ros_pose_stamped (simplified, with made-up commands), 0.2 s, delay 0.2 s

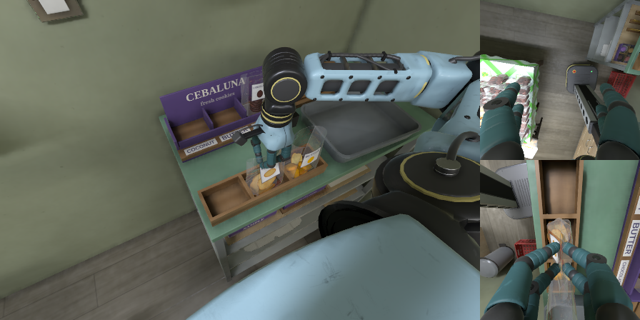R 322 -282 989, 0 0 -100, 99 -16 0, 0, tips 19 -7 132, 19 9 134, -19 10 134, -19 -6 133. L 329 319 1221, 0 0 -100, 0 -100 0, 112, tips 19 66 131, 19 -66 131, -19 -66 131, -19 66 131. Base. Head -36 54. Camera 111 -43 1421, 47 -34 -81, -59 -81 0
right_pose: {position: {x: 0.3220, y: -0.2817, z: 0.9891}, orientation: {x: -0.761, y: -0.649, z: -0.001, w: 0.002}}
right_gripper: {position: 0.0000}
right_thumb: {thumb_x: 0.0193, thumb_y: -0.0069, thumb_z: 0.1322}
right_index: {index_x: 0.0186, index_y: 0.0090, index_z: 0.1336}
right_middle: {middle_x: -0.0186, middle_y: 0.0103, middle_z: 0.1336}
right_ring: {ring_x: -0.0186, ring_y: -0.0062, ring_z: 0.1335}
left_pose: {position: {x: 0.3293, y: 0.3191, z: 1.2207}, orientation: {x: 1.000, y: 0.000, z: -0.001, w: 0.001}}
left_gripper: {position: 0.1117}
left_thumb: {thumb_x: 0.0186, thumb_y: 0.0661, thumb_z: 0.1310}
left_index: {index_x: 0.0186, index_y: -0.0661, index_z: 0.1310}
left_middle: {middle_x: -0.0186, middle_y: -0.0661, middle_z: 0.1310}
left_ring: {ring_x: -0.0186, ring_y: 0.0661, ring_z: 0.1310}
base: {forward: 0.0000, left: 0.0000, turn_left: 0.000}
head: {pan: -0.630, tilt: 0.951}

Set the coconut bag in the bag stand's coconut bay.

right_pose: {position: {x: 0.3222, y: -0.2812, z: 1.0233}, orientation: {x: -0.761, y: -0.649, z: -0.001, w: 0.002}}
right_thumb: {thumb_x: 0.0189, thumb_y: 0.0051, thumb_z: 0.1269}
right_index: {index_x: 0.0186, index_y: -0.0105, index_z: 0.1246}
right_middle: {middle_x: -0.0186, middle_y: -0.0104, middle_z: 0.1241}
right_ring: {ring_x: -0.0186, ring_y: 0.0138, ring_z: 0.1239}
left_pose: {position: {x: 0.3295, y: 0.3191, z: 1.2207}, orientation: {x: 1.000, y: 0.000, z: -0.001, w: 0.001}}
base: {forward: -0.0001, left: -0.0002, turn_left: 0.000}
